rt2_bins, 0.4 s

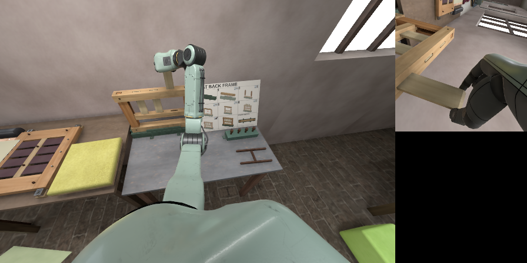R 742 -380 519, 78 -45 -43, 50 86 1, 25, tips 18 26 148, 19 86 150, 8 54 76, -13 52 68. Base. Head -40 50. Camera 88 -49 833, 49 -41 -77, -64 -77 0

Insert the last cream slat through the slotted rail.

0 128 128 102 128 128 128 233 128 128 128 128 128 128 128 128 128 128 128 128 128 128 128 128 128
